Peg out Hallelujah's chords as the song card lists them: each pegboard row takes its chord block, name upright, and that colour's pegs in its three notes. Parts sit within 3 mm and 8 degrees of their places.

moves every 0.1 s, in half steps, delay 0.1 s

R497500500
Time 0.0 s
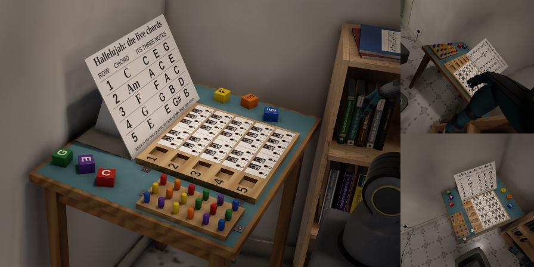C532 R620671549500600500407500536081t513490603i520589604m505590605e629604469

hold
Ri501500500
Rm501500500
Ri502500500m502500500
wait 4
R496500502i500499500
R481508508500508500500t500506501i500492501m500494500
R462518516500516500500t500511501m500488500
R434530529500534500500t500508501i500493501
R412540538500548500500t500505500i500495500m500495500
R400548543500564500500t500504500i500497500m500499500
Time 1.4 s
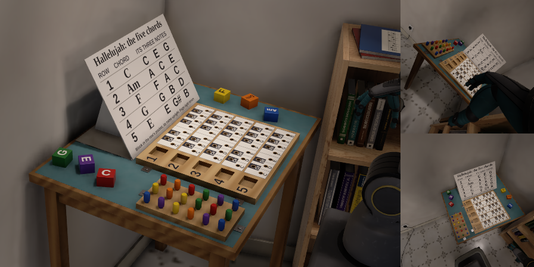C532 R614674552500600500411500546068t513499605i520580606m505579605e627604469

R395550543500572500500t500518501i500491501m500493500
R398550542501578498500t500503500i500499500m500498500
R402548540501578498500t500498500
R406546538503580500500
R412542538503578500500
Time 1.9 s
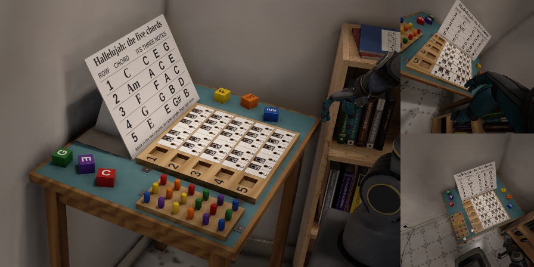C532 R594684560501600499444501583059t513504605i520576606m505576605e614600472

R421538532502568501500m500501500
R432532528502556501500
R439528523503548502500
R441526523503546502500
R436526526503550502500
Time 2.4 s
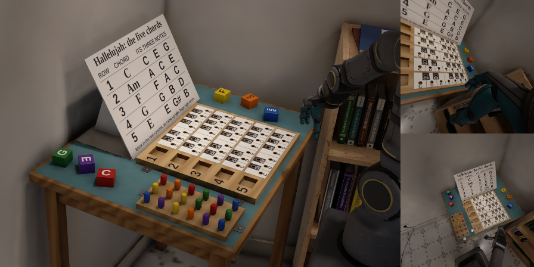C532 R580691566501600499485501599063t513502605i520577605m505577605e601599478

R434530529502552501500
R423532536503558500500
R408536542503564500500
R391534549503564500500
R377528553503556500500
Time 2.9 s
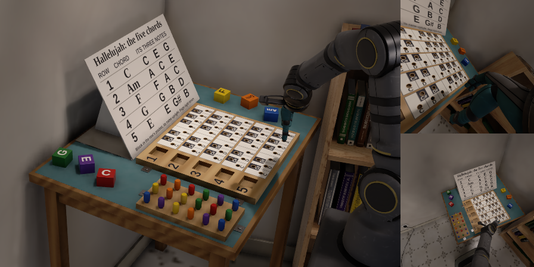C532 R565697573500600499523501597063t513502605i520577605m505577605e587602488

R374504551502540501500
R379470547502522501500
R398430539
R424398529
R446378521
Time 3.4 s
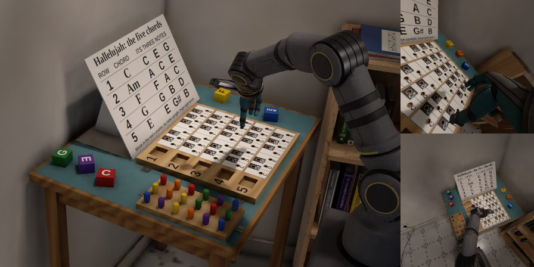C532 R542693584501600500545500589063t513502605i520577605m505577605e570612498

R462372516
R472384513
R480406510
R487436507
R492464504
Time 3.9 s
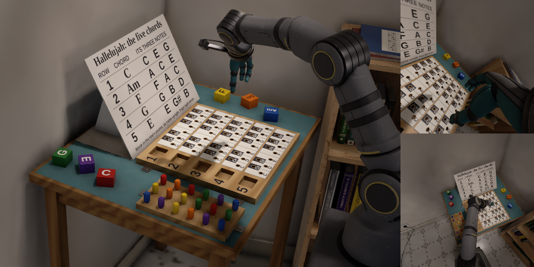C532 R535671587500600500544500590063t513502605i520577605m505577605e571612499

hold
hold
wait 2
R500502500
R500510500e505510504
R500522500e505522504
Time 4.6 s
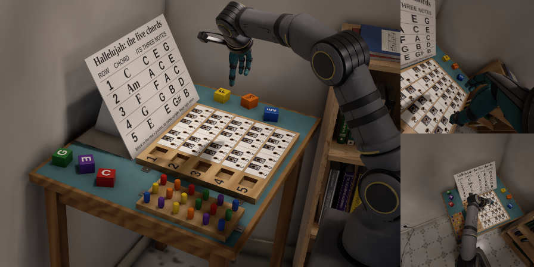C532 R534668587500600500544500590063t513502605i520577605m505577605e571612499

R500538500e505538504
R500550500e502548501
R500562500e500554500
R500564500e499556502
R500560500e500556500
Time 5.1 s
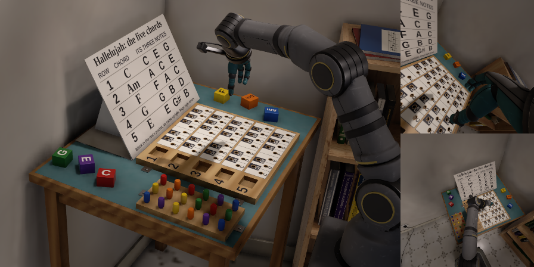C532 R534675587500600500544500590063t513502605i520577605m505577605e571619499

R500560500e500556500
R500556500e500556500
R500556500e500556500
R500554500e500556500
R500556500e500556500
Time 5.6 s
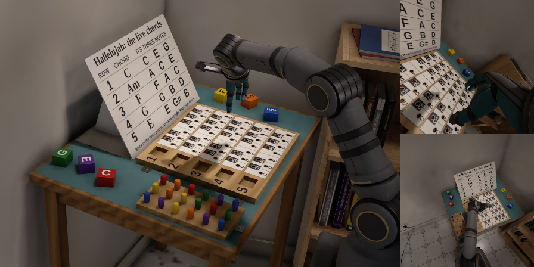C532 R534688587500600500544500590063t513502605i520577605m505577605e571631499

R500556500e500556500
R499556502e499556502
R499552502e500556500
R500554500e500556500
R500554500e500556500
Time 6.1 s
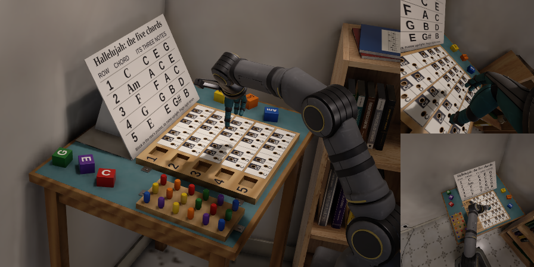C532 R534700587500600500544500590063t513502605i520577605m505577605e571644500

R500556500e500556500
R500556500e500556500
R500554500e500556500
R500546500e500556500
R500534500e500548500
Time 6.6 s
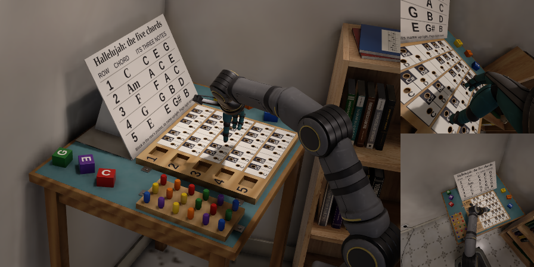C532 R534711587500600500544500590063t513502605i520577605m505577605e571654499

R500520500
hold
hold
hold
B501498500
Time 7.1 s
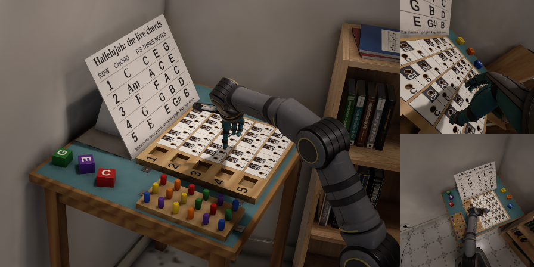C532 R534715587500600500544500590063t513502605i520577605m505577605e571659499

B503492499
B506481497
B509469496
B512458494
B514449493
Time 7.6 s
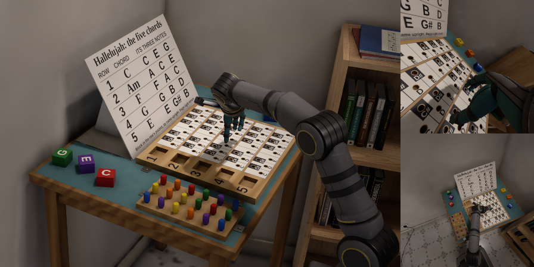C532 R536715597500600500545500589063t513502605i520577605m505577605e572659507

B517442492
B518438492
B519436491
B519435491
B518437492
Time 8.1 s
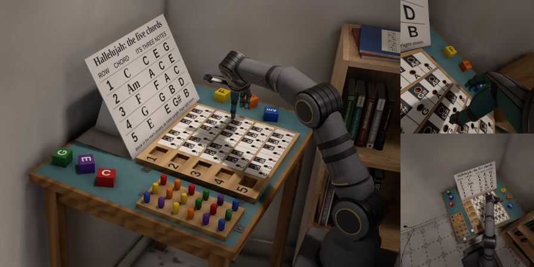C532 R543715632500600500548500588063t513502605i520577605m505577605e576659539

B517442493
B515450493
B512458494
B509468496
B506479497
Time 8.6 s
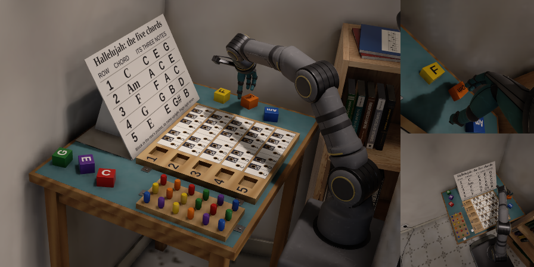C532 R550715662500600500550500587063t513502605i520577605m505577605e581659570

B504491499
B510499500
B525501500
R494502501 B540500500
B547500500
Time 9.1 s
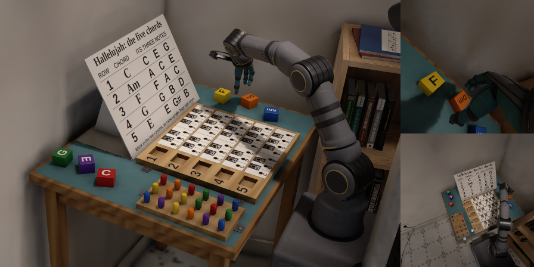C532 R545715668500600500550500586063t513502605i520577605m505577605e578659577

B544500500
B533500500
B517500500
hold
hold
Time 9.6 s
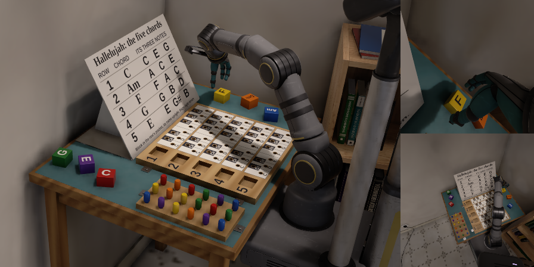C532 R529715675500600500550500586063t513502605i520577605m505577605e561659585

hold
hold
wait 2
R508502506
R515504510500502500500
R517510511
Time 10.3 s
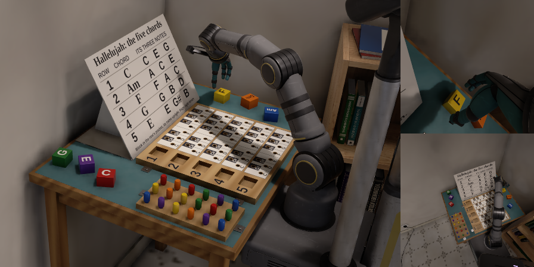C532 R530715675500600500550500586063t513502605i520577605m505577605e561659585

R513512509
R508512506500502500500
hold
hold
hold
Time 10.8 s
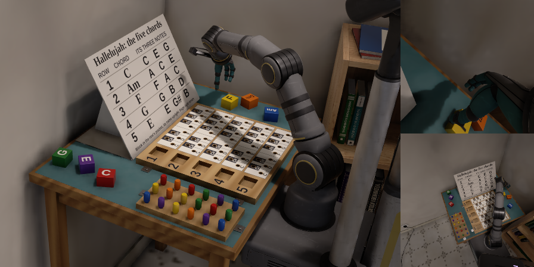C532 R532717677500600500551500586063t513502605i520577605m505577605e561660586

hold
R500500500
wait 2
R506494487500502500500
R515490474500504500500
R527490453500508500500
R536494440500510500500
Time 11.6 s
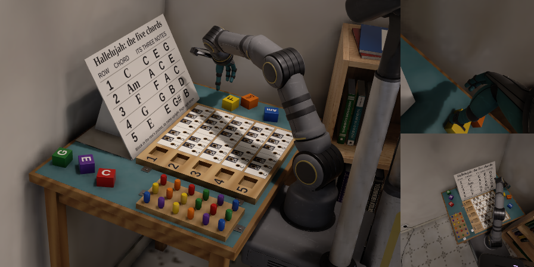C532 R534716673500600500553500585063t513502605i520577605m505577605e563657583

R534502443500510500500
R526508455
R515508474
hold
R502502497
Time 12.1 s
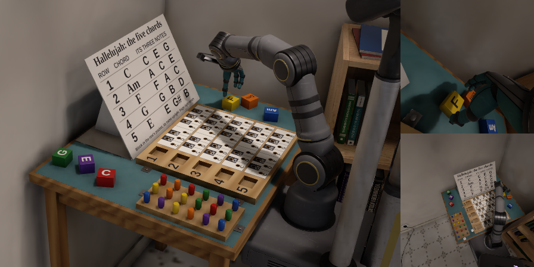C532 R539717665500600501557500582063t513502605i520577605m505577605e567653577

hold
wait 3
R500518500500502500500
R498534499500504500500t500501500i500498500m500497500
R498546499t500503500i500496500m500495500
R497546501i500496500
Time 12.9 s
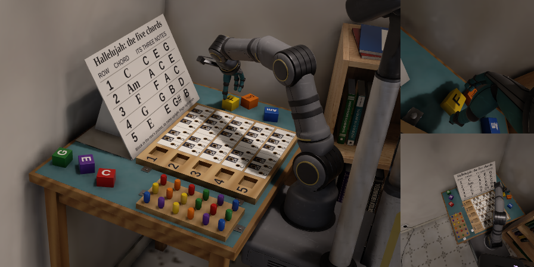C532 R539720665500600500558500582061t513502605i520576605m505576605e567653577

R499536502t500503500i500496500m500495500
R499524502t500503500i500496500m500495500
Ri500496500m500495500
R500504500t500503500i500496500m500495500
Rt500503500i500495500m500495500
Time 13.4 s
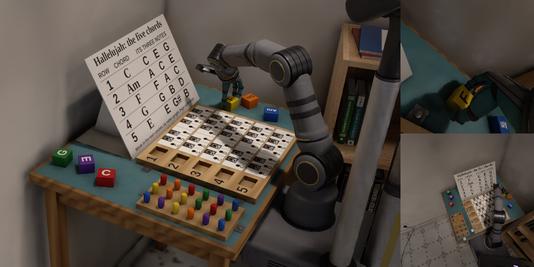C532 R539726665500600500558500581050t513506605i520570605m505568605e565654578

Ri500495500m500495500
Rt500503500i500495500m500495500
Rt500503500i500495500m500495500
R500494500t500499500i500495500m500495500
R500486500t500502500i500499500m500499500
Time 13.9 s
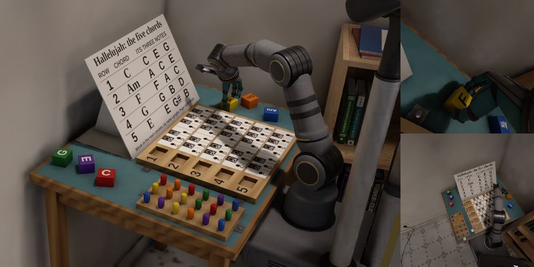C532 R539726665500600500558500581042t513508605i520563606m505562606e565654578

R498470499t500509499i500497499m500497498
R499456494t501517498i500495499m500495498
R493440471t501518498i499493499m500493498
R488436443502498501500t501518497i499491498m500491497
R480448409504496501500i499490498m500490497
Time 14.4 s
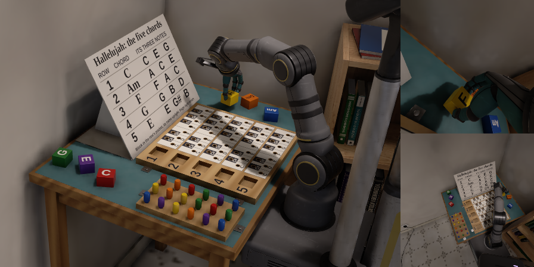C532 R538719662500600500558500581039t513510605i520563605m505562605e567653577

R476468387504496501500
R473484373506494502500
R472494367507494500500
R471498364507492500500
R471500364507492500500
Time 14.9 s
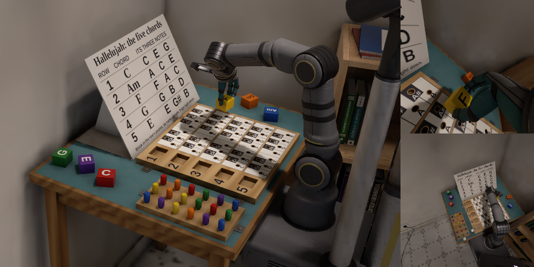C532 R533713639499600505555496583039t513510604i520562605m506561605e577647564

R471500364508492503500
R471500364508492503500
R471500364508490503500
R471500364509490501500
R471500364509490501500
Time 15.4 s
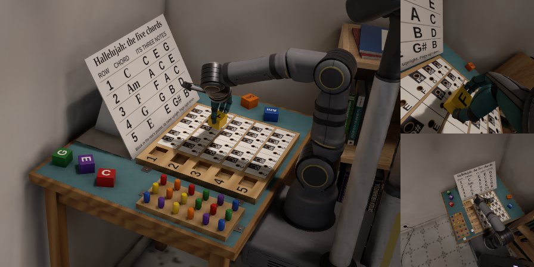C532 R527713612496599511550492586039t513510604i520562605m506561605e587646557

R473500365509492501500
R471502364506492502500
R472504367506494502500
R471510372503494502500t502518498m499491498
R475516384503496502500
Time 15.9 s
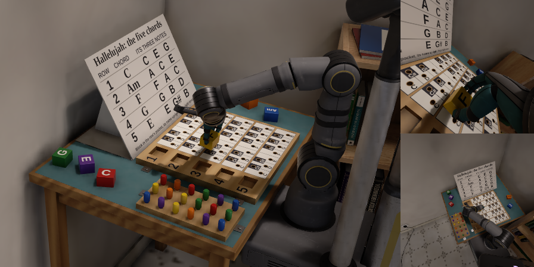C532 R520713585494598517545487588039t513510604i520562605m506561605e588646554

R480526412
R488532443500498500500
R494528474
hold
hold
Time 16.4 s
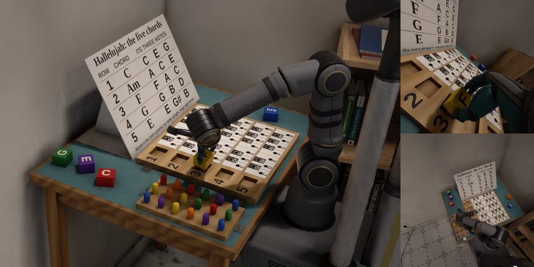C532 R517719571493598519543486589039t513510605i520562605m505561605e582646553

R500502500
hold
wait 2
R497500508499494497500
R495502514501488496500
R495504514501488496500
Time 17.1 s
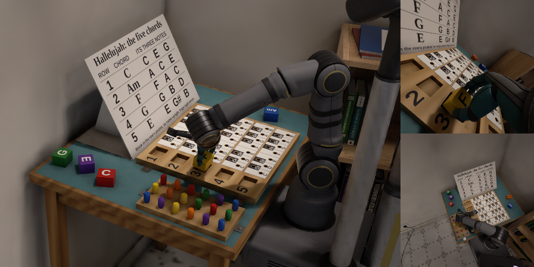C532 R517719571494598518542486590039t513510605i520562605m505561605e581646553

R496506509
R497508505
R499510502500498500500
R501508496
R504506491
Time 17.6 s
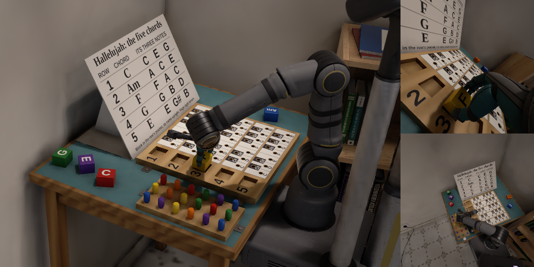C532 R516721572494598518537485592039t513510605i520562605m505561605e581646553

R503504492496500499500
R502502497491500496500
R498504503483500493500
R495508507477500491500
R494512508473500489500
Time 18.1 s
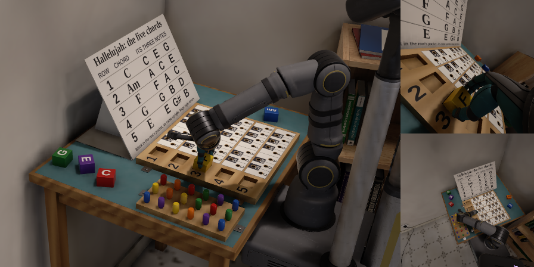C532 R517721571496599513537489592039t513511605i520563605m505562606e581646554

R493516510475500490500
R494516508482500495500
R497516505489500498500
R498510503
R499506502
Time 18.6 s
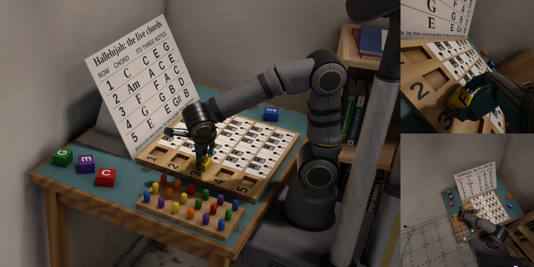C532 R516724572501600500537499593039t514511605i520563605m505562606e580646554

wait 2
Rt500517497m500490497
hold
Rt500509499i500495499m500495498
R500498500t501500500i500500501m499500500
Rt500499500i500501500m500501500
R500496500t500499500i500502500m500502500
R499486502t500498500i500502499m500502500
R497468501t500497500i500503500m500502500
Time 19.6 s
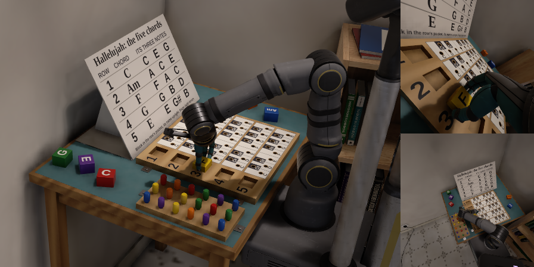C532 R516725572501600500537500593043t514509605i520565606m505564606e580646554

R478454493501496503500t500495500i500506500m500507500
R447452478501490506500t499491500i500511500m500513500
R414462463503482509500t499494500
R390476452504476515500t499497500
R377488445504470519500
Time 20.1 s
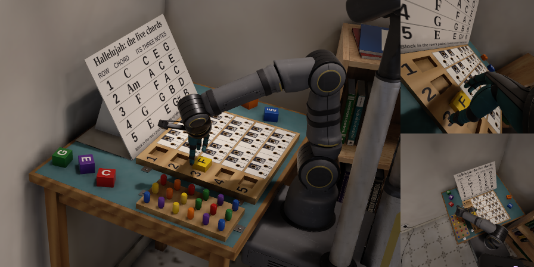C532 R509717570498600501532500595061t513501605i520575605m505575606e578646554

R373496445504466522500
R370500450503462524500
R366502455504460527500
R364502465500458529500
R362500479500458529500
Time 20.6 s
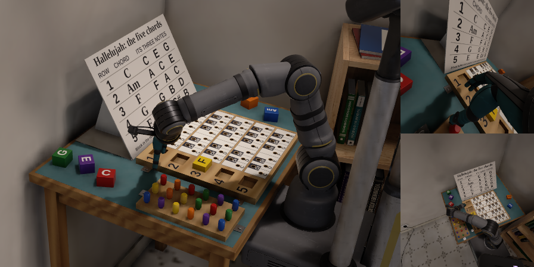C532 R483716560484599502510500600064t513501605i520577605m505578606e564650554

R361500497498458528500
R363500520496460527500
R368500538496464524500
R374500550495468521500
R393502550496476517500
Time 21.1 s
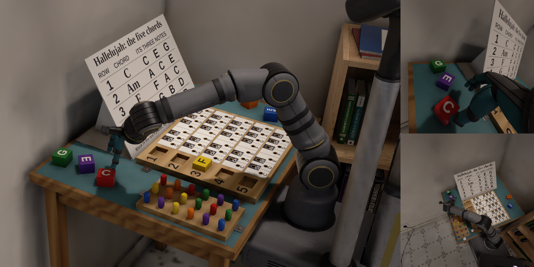C532 R455716559468595494482500598064t513501605i520577605m505578606e552656555

R419508541498482513500
R448508530
R473506515
hold
hold
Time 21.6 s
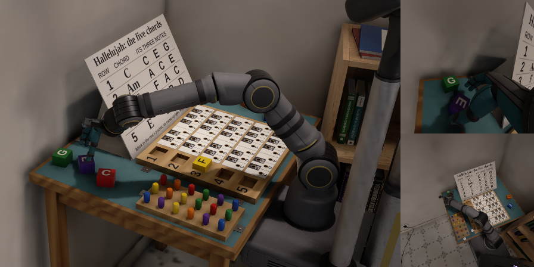C532 R439717566462592488470500596064t513501605i520577605m505578606e544663558

R501500503499500502500
hold
R501500503
hold
hold
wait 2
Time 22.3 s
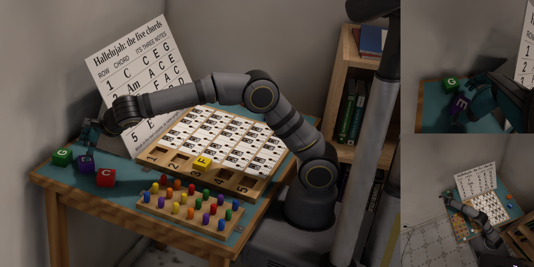C532 R439717566461591488470500595064t513501605i520577605m505578606e544663558

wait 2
R502508508
R504520512500502500500
R505534513
R504542508t500501500i500497500m500498500
R502540504t500504500i500494500m500496500
R501532503
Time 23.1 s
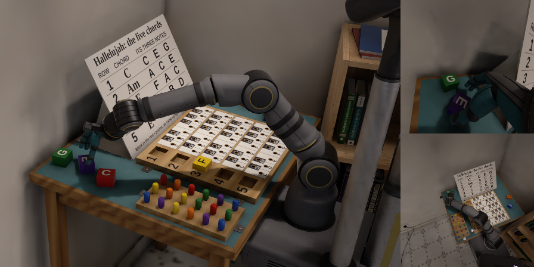C532 R439722568461591488471500596063t513501605i520577605m505577606e544663558

R499518502i500495500m500495500
R500510500t500504500i500495500m500495500
Ri500495500m500495500
R502502501t500504500i500495500m500495500
Rt500503500i500495500m500495500
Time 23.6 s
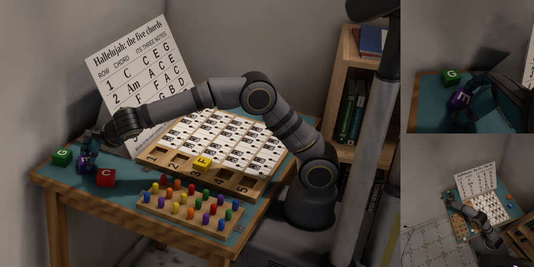C532 R439726568461591488471500596050t513506605i520568605m505570606e543664558

Rt500504500i500495500m500494500
Rt500504500i500495500m500494500
Rt500504500i500498500m500494500
R500492500t500500499m500499499
R500484500t500507499i499497499m500497498
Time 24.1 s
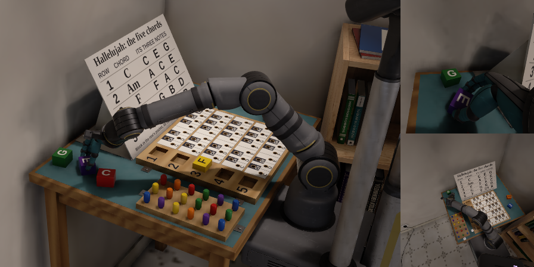C532 R439726568461591488471500596041t513509605i520563605m505563606e543664558

R502466501t501514499i499494499m500494498
R508450498500496500500t501518498i499492499m500492498
R538436487499484502500
R572432472501466503500t501518497i499490498m500490497
R607448460501444506500
